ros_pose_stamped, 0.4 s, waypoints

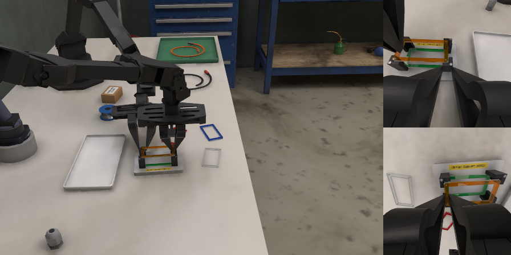R 403 -79 49, -1 19 -98, -100 -2 1, 5. L 328 -47 29, -1 -73 -69, -100 1 0, 15. Camera 408 -813 534, 5 86 -51, 100 -7 -2
right_pose: {position: {x: 0.4026, y: -0.0791, z: 0.0485}, orientation: {x: -0.711, y: 0.697, z: 0.070, w: 0.064}}
right_gripper: {position: 0.0048}
left_pose: {position: {x: 0.3276, y: -0.0471, z: 0.0293}, orientation: {x: 0.646, y: -0.653, z: 0.278, w: 0.281}}
left_gripper: {position: 0.0147}

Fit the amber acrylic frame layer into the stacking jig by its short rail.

right_pose: {position: {x: 0.4027, y: -0.0787, z: 0.0295}, orientation: {x: -0.711, y: 0.698, z: 0.064, w: 0.055}}
right_gripper: {position: 0.0000}
left_pose: {position: {x: 0.3279, y: -0.0469, z: 0.0293}, orientation: {x: 0.647, y: -0.652, z: 0.278, w: 0.281}}
left_gripper: {position: 0.0108}
